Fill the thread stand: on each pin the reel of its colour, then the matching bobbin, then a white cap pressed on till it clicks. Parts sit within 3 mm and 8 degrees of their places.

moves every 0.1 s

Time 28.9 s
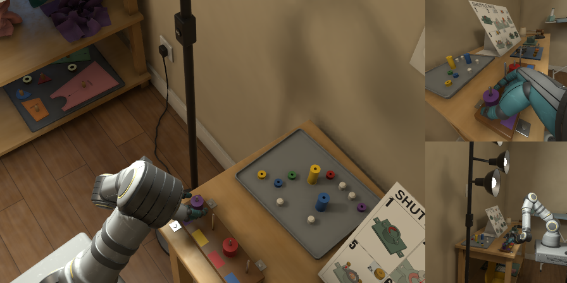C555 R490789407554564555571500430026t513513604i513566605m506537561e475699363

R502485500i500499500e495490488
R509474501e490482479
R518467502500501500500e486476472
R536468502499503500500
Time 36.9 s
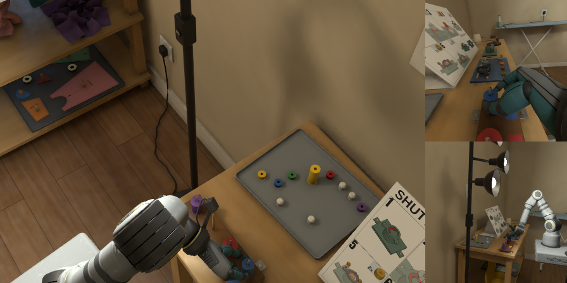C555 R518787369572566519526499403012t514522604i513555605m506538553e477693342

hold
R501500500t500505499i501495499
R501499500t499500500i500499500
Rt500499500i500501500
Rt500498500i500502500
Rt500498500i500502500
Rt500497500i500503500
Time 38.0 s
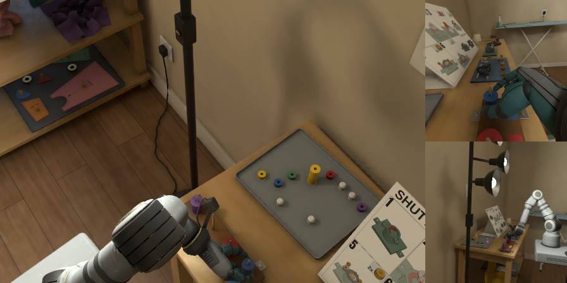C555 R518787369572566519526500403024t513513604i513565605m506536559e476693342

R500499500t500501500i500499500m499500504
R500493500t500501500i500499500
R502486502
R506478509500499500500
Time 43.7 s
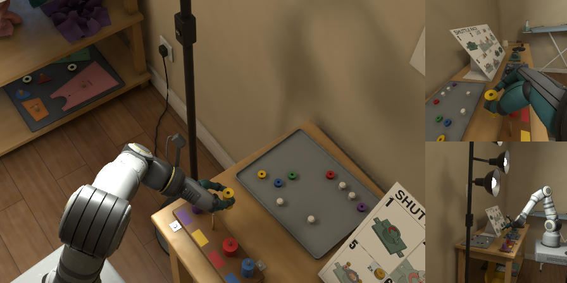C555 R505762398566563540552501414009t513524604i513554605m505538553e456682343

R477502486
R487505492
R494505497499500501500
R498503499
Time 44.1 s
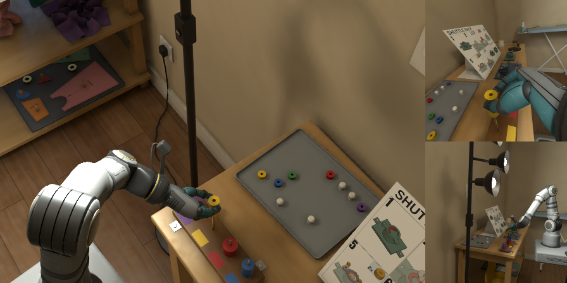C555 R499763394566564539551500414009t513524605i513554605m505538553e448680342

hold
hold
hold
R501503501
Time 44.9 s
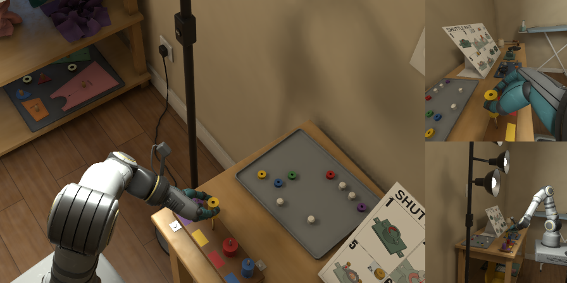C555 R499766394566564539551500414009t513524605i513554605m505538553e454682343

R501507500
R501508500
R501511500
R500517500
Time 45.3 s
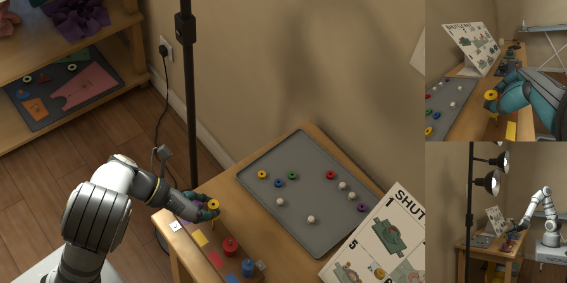C555 R499769395566564539551500414009t513524605i513554605m505538553e458683345

R501523500
R501530500
R501534500
R500533500
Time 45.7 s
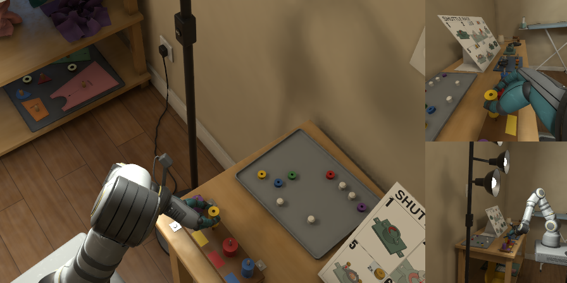C555 R499778395566564539551500414009t513524605i513554605m505538553e468689350

R500529500
R500522500e519518514
R500515500e514514509
R500509499
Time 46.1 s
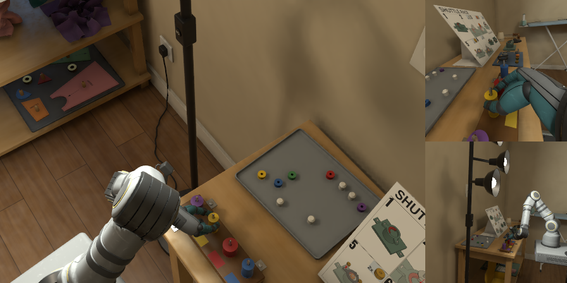C555 R499785395566564539551500414009t513524605i513554605m505538553e474695355

R500504499
hold
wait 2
R501500500t500506499i500495499
R501499500t499500500i499500500
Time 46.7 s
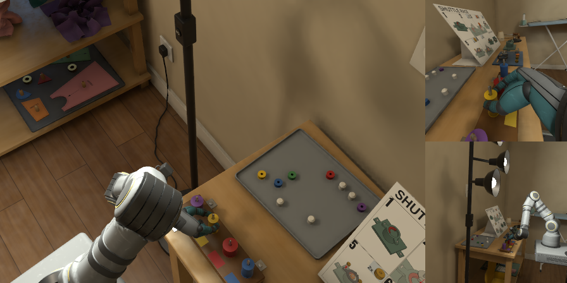C555 R499785395566564539551500414009t514524605i513554605m505538553e475696356

Rt500499500i500501500
Rt500498500i500502500
Rt500498500
Rt500497500i500503500
Rt500493500i500508500m500499503
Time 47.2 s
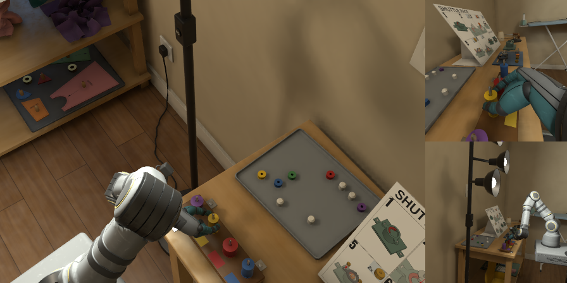C555 R499785395566564539551500414014t514521605i513557605m505538553e475695356

Rm500499506
Rt499495500m500499506
Rm500500505
R501499500t499502500i500498500m500500504
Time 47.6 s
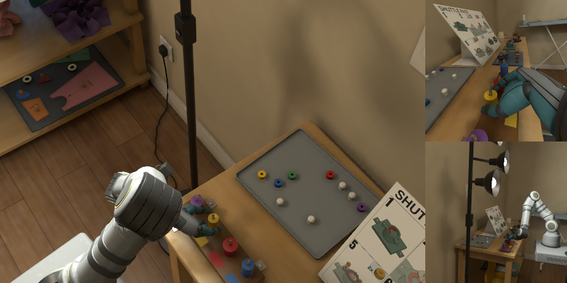C555 R499785395566564539551500414023t513514605i513564605m505536559e475695356

R501493500i500497500
R502486501
R509478504
R518474509500501500500
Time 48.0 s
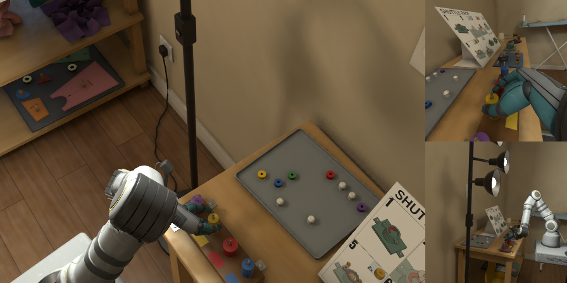C555 R500782395566564539551500414019t513517605i513561606m505536562e473693354

R533478516
R546486523501502499500
R555496528501502499500
R560503530501503499500e528525510
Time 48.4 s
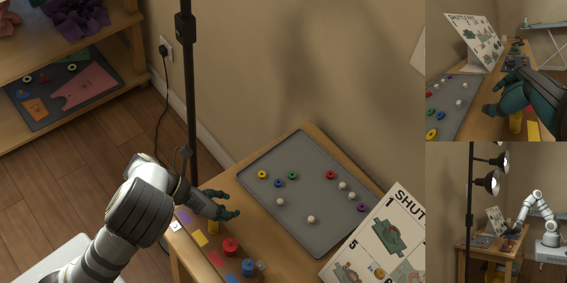C555 R512777401567564538549500413019t513517605i513561606m505536562e473693352

R561508531e530530514
R561512530500503498500e529534516
R560514530501503498500e526536519
R560515530501503498500
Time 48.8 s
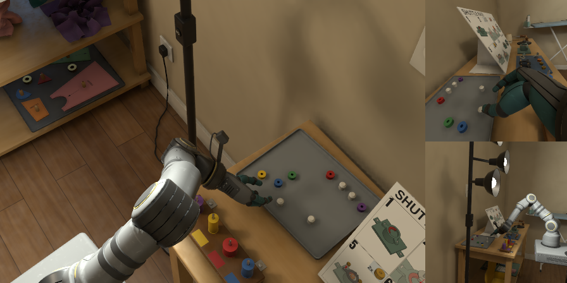C555 R530779411569563536546500411019t513517605i513561606m505536562e482703357

R560516530
R559517529501502499500
R557518528501502499500
R553518527
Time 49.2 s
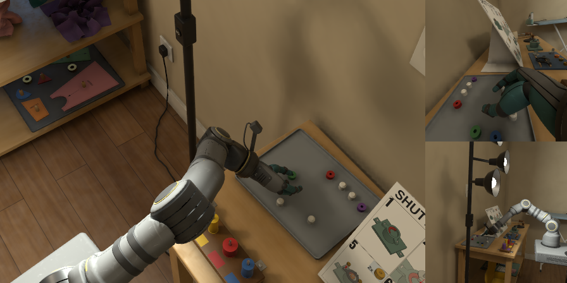C555 R549784421570562534543500410019t513517605i513561606m505536562e488715364

R546517523
R538515519500500499500
R527512513
R518509509
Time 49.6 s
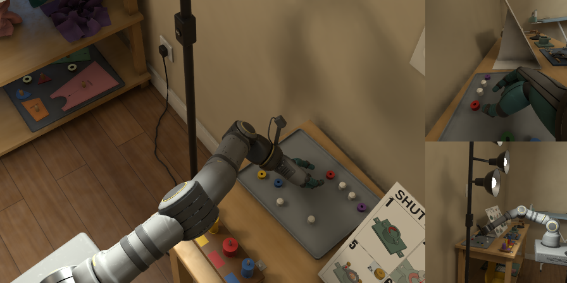C555 R562789428571562533542500409019t513517605i513561606m505536562e489727371

R510506505
hold
R502501500500500499500
hold
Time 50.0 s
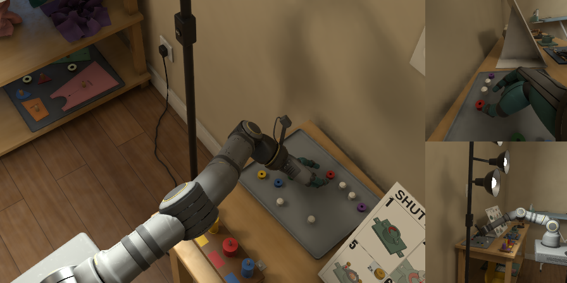C555 R564791429571562534543500410019t513517605i513561606m505536562e489730372

hold
R505504502
R511509505
R516515508
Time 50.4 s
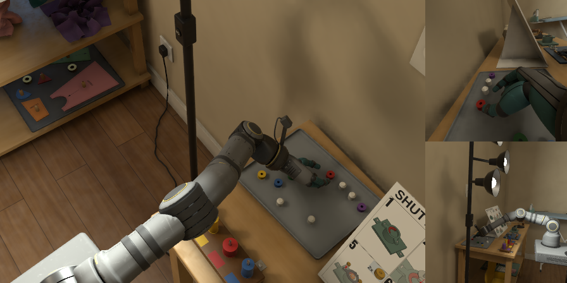C555 R565792430571561533542500409019t513517605i513561606m505536562e489732373

R518518509
R515516507
R511512505t500504500i500497500
R506508503t500506500i500495500
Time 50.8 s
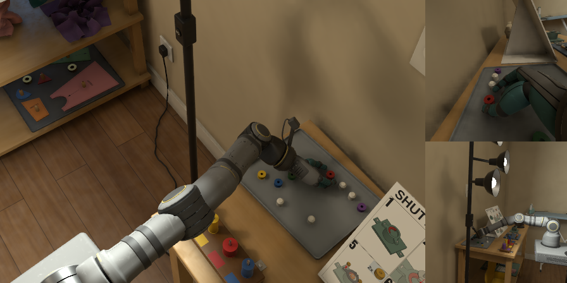C555 R570797432571562533542500409018t513518605i513561606m505536562e487742377

Ri500494500
Rt500506500i500494500
Rt500505500i500494500
Rt500506500i500494500
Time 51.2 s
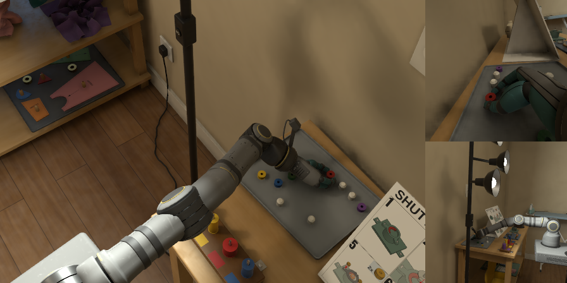C555 R571798433571562533543500410008t513524605i513554606m505536562e486744378

Rt500503499i500497499
Rt501507498i501494498
Rt501511496i502490496m500500497
R500499499t501512496i502489496
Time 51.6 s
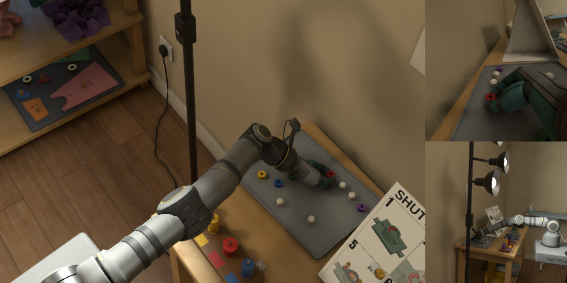C555 R571798433571561534543500410006t513525605i513553605m505536561e486744378

R498494497i501488496
R495488495i501489497m500500497
R487483489
R477481481m500500497
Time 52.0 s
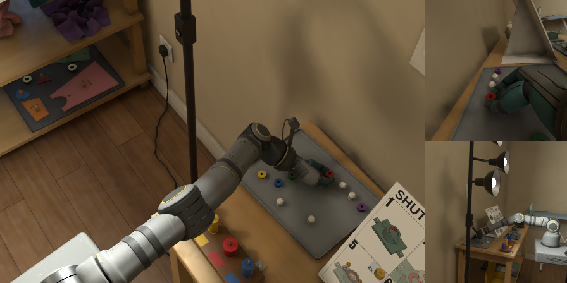C555 R569796432571561534543500410006t513526604i513553605m505537557e488739376

R465479471500501500500
R455479463m500500497e505443466
R448479457500502501500
R445480454500503501500
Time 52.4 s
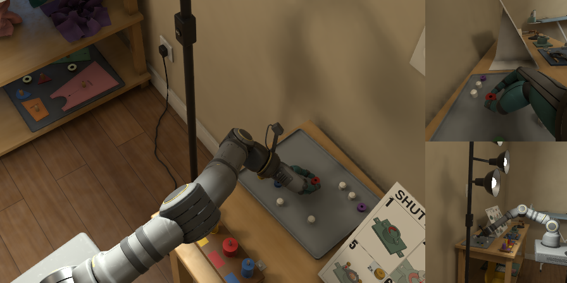C555 R557789422572561534542500409006t513526604i513553605m505537554e490722366

R443481454t500511497m500501498
R443483454500504500500
R443484453499504500500
R442484453499504500500e479462476
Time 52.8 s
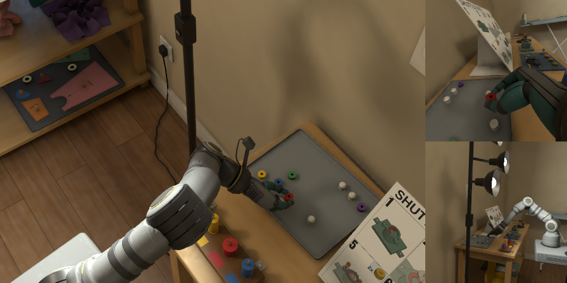C555 R540784407573561532540501408007t513526604i513553605m505538553e486706357

R442485453499504501500
R443486454
R445488456500503501500
R449490459500503501500
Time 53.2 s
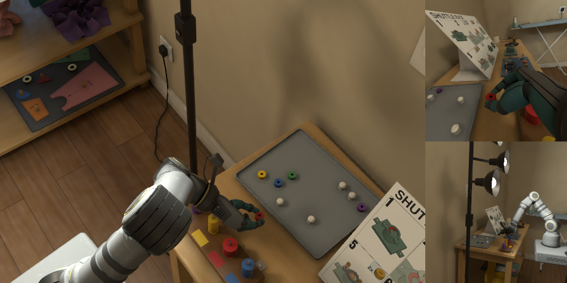C555 R522779393573561530537501407007t513526604i513552605m505538553e477695350

R456495464
R465499470499502500500e481486492
R477503480
R487506489
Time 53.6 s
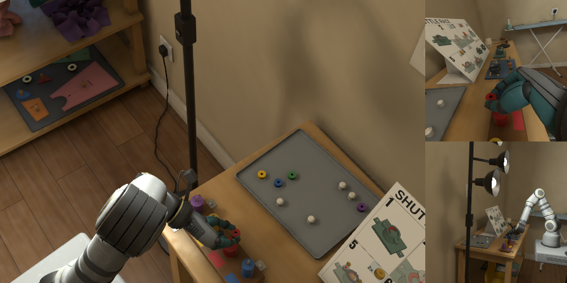C555 R510778383574561529536501407007t513526604i513552605m505538553e470689347

R494505495
hold
hold
hold
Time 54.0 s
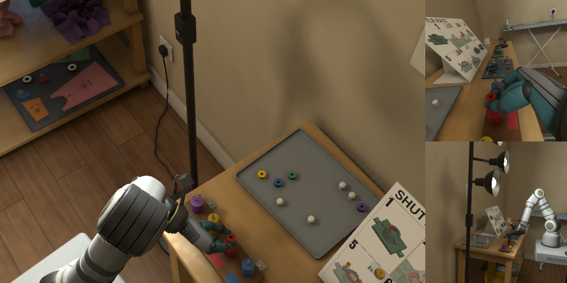C555 R508779381574561528535500406007t513526604i513552605m505538553e471690347

hold
R500503501
R499506502
R499508502
R500507501
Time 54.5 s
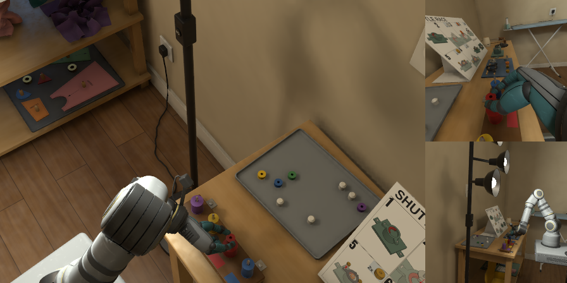C555 R508781382574561528535500406007t513526604i513552605m505538553e472691348

R500507500
R501507499
R500509500
R500511500
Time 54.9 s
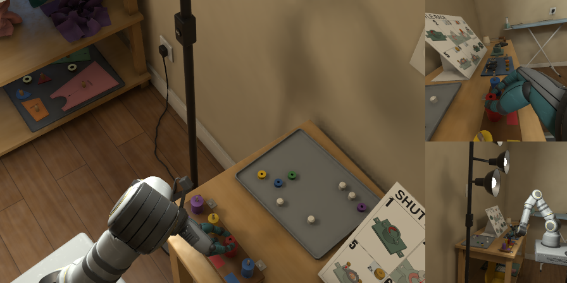C555 R508783382574561528535500406007t513526604i513552605m505538553e474693349

R500512500
R500511500
R501508500
hold
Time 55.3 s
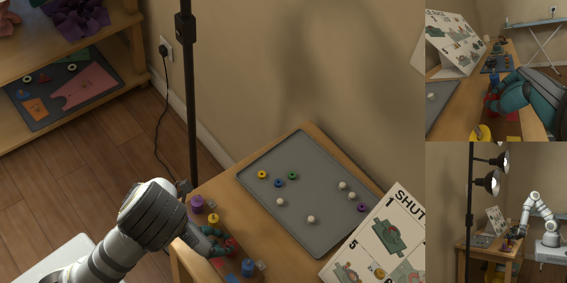C555 R508786382574561528535500406007t513526604i513553605m505538553e477695352

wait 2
R500500500t500509498i501491498
Rt500503499i500497499
Rt500499500i500501500
R501500500t500499500i500501500
Rt500498500i500502500
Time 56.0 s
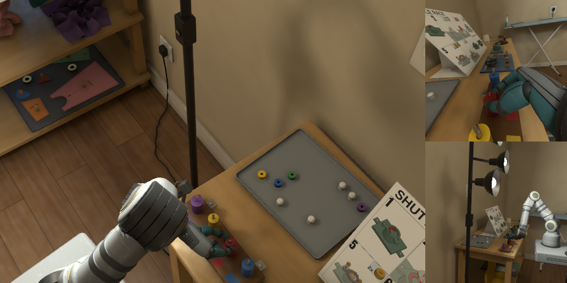C555 R508787382574561528535500406009t513524605i513554606m505538552e477696352

Rt500498500i500502500
Rt500494500i500506500m500500501
Rt500494500i500507500m500500502
Ri500505500m500499507
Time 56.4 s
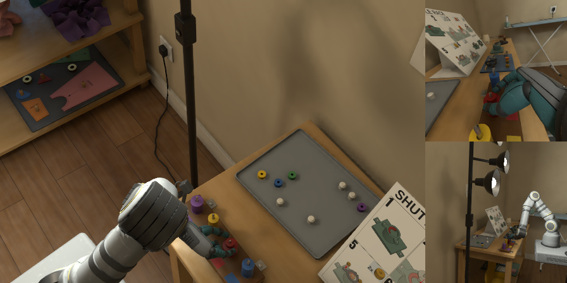C555 R508787382574561528535500406017t513519605i513560606m505537554e477695352

Rm500499507
R500499500m500499506
R501494501m500500504
R503488505m500500502
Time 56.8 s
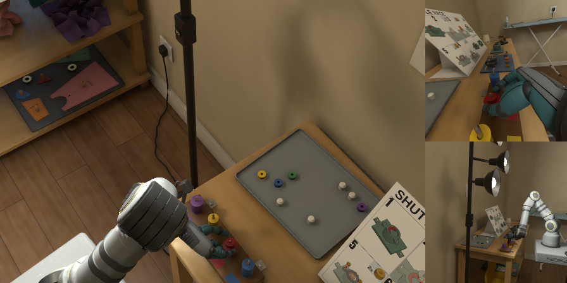C555 R508786382574561528535500406019t513517605i513561606m505536561e477695352

R508484513500500501500
R514483524
R522484536499500502500m500500501e505505504
R527486546499500503500
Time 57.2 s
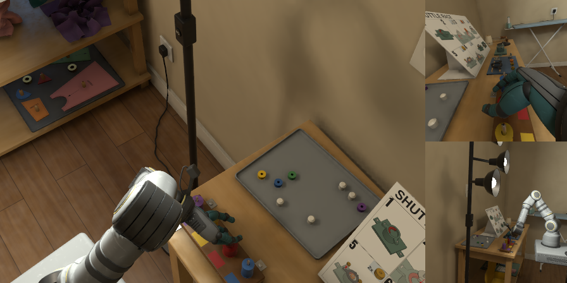C555 R512781390573563527535500406019t513517605i513562606m505536562e475694351

R531489552499500504500
R532493555499500504500
R531498556499500505500
R530503556498500504500
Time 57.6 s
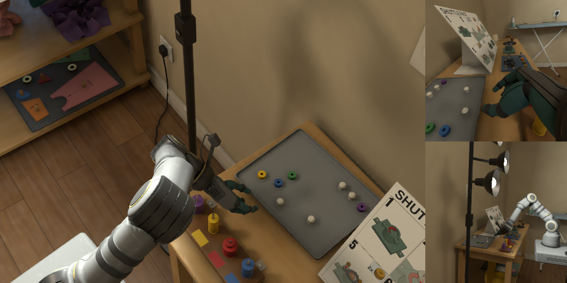C555 R522779407570567526534500406019t513517605i513562606m505536562e480700357

R528511553499499504500
R525518547499499503500
R521524536
R517526525
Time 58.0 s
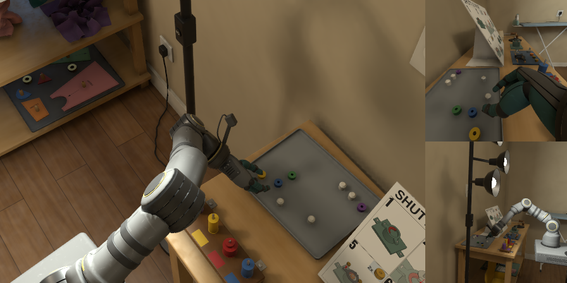C555 R529784421568569525534500406019t513517605i513562606m505536562e483711367

R513523515
R509517508500499500500
hold
R503505501
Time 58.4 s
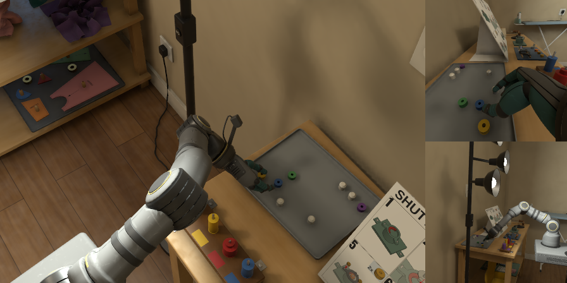C555 R532790424567569525535500406019t513517605i513562606m505536562e484717371

hold
hold
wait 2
R505505501
R511510503e505513503
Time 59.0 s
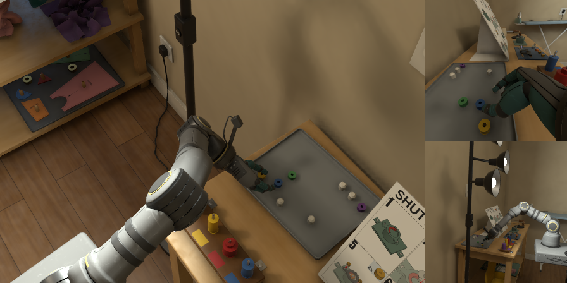C555 R532790424567569525535500406019t513517605i513562606m505536562e484718371

R516516505
R518519505500501500500
R515518504
R511514503t500503500i500496500
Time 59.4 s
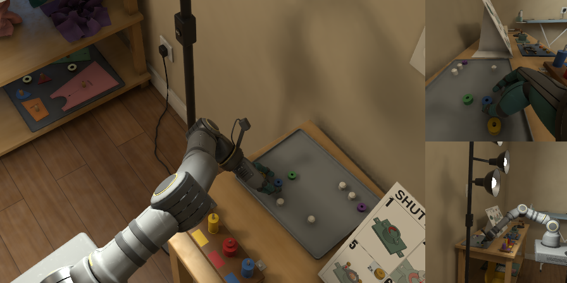C555 R537796426567570525534500406019t513517605i513562606m505536562e486724373

R506509502t500505500i500494500
Rt500505500i500494500
Rt500505500i500493500
R501501500t500505500i500494500
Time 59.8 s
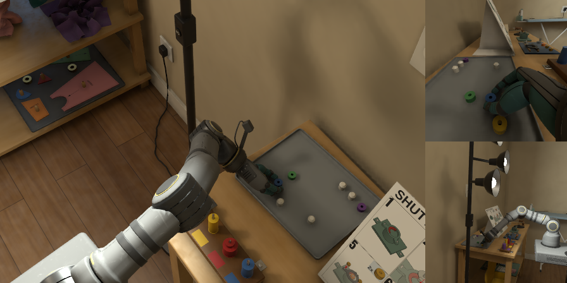C555 R539798427568570525534500406010t513522605i513555606m505536563e486726374

Rt500504500i501493500
Rt500501499i500497499
Rt500505498i501493497m500500499
Rt500510497i501490496m500500497
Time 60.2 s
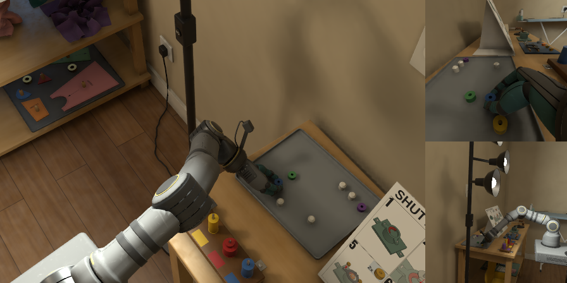C555 R539798427568570525534500406008t513523604i513551605m505536562e486726374

R500498499t501512497i502490497
R499494498m500500497
R498488494m500500497
R495482486
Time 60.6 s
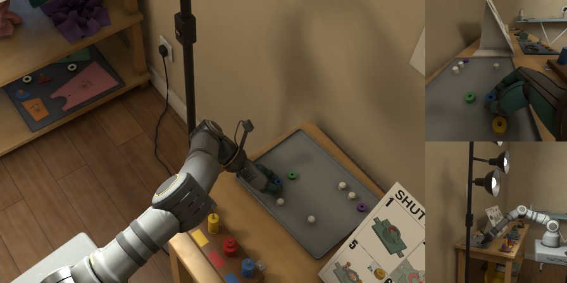C555 R538797426568569525534500406007t513524604i514551605m505536559e486725373

R492478476t501510497m500500497
R487475463500501500500
R483473453500502500500
R480473445500503501500i501489496m500500498
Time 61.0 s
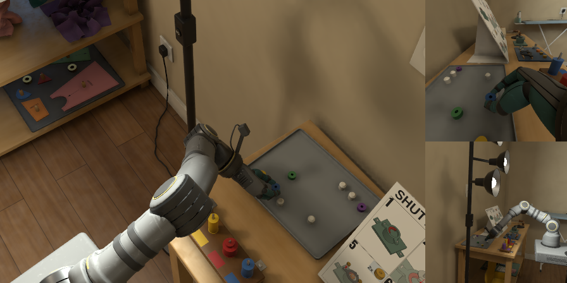C555 R535790417568569525534500406007t513525604i514551606m505536556e486714366

R478474440500504501500e489456459
R477475438e484458458
R477476438499504500500i501490497m500501498
R477477438499504500500
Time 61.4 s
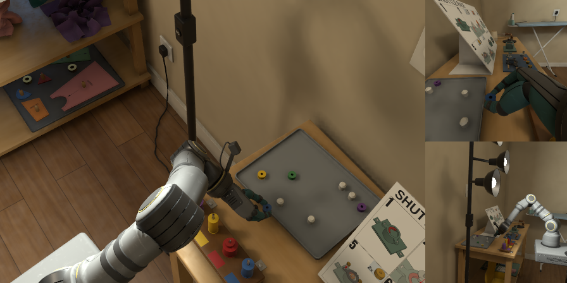C555 R528782398568569523531501405007t513524604i513551605m506537554e482700353

R477478438499504500500
R478481440500504500500
R479484444
R482490451
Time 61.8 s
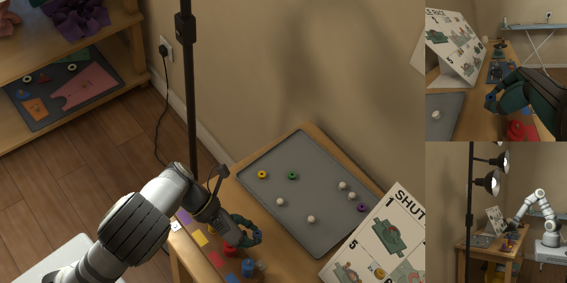C555 R522775380569569521528501404007t513524604i513551605m506538553e469688342

R485495460499502501500
R490501473e478490493
R495504484
hold
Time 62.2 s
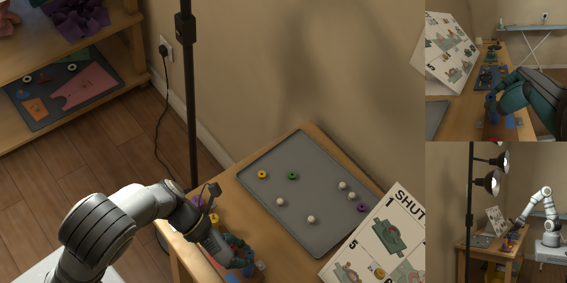C555 R518775369569570520527501404007t513524604i513551605m506538553e459683339

R500503498
hold
hold
hold
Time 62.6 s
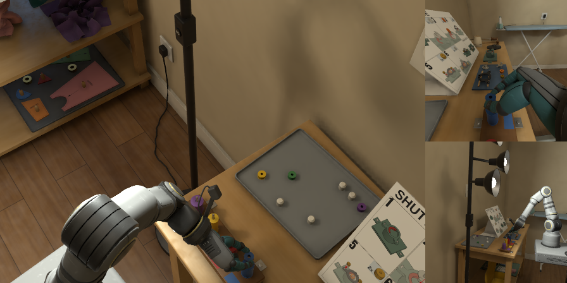C555 R518775369569570519527500404007t513524604i513551605m506538553e460683339

R500503499
R500506499
R500508499
R500508500
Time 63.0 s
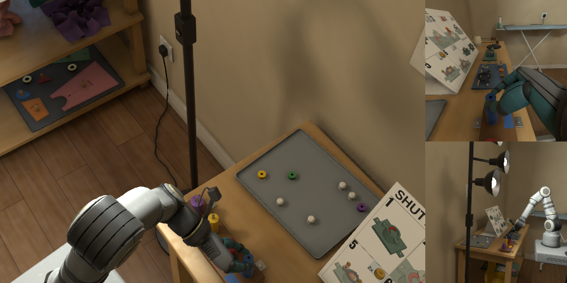C555 R518777368569570519526500404007t513524604i513551605m506538553e462684339

R500507500
R500507500
R501509500
R501511500
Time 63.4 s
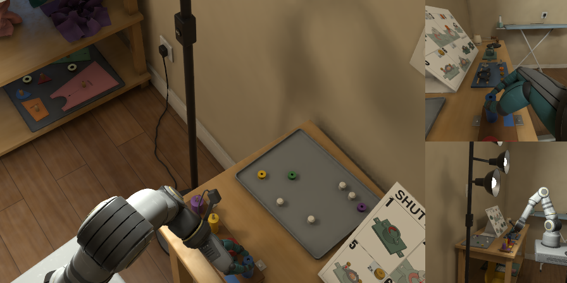C555 R518780368569570519526500404007t513524604i513551605m506538553e465686339

R501512500
R501511500
R500508499
hold
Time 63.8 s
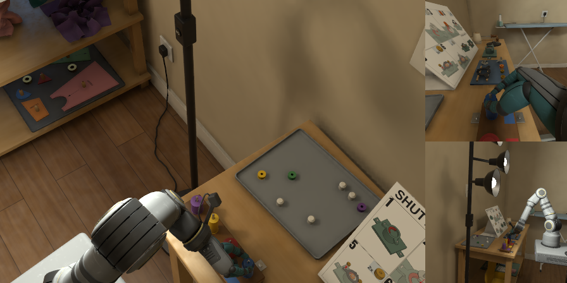C555 R518783368569570519526500404007t513524604i513551605m506538553e470688340

R500502500
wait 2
R501500500t500508498i501492498
R501499500t500503499i500497499
Rt500499500i500501500
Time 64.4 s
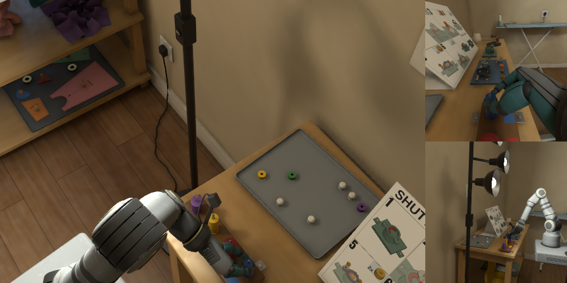C555 R518783368569570519527500404008t513524604i513551606m506538553e470688340

Rt500499500i500501500
Rt500498500i500502500
Rt500498500i500502500
Rt500494500i500507500m500500501
Ri500508500m500498503
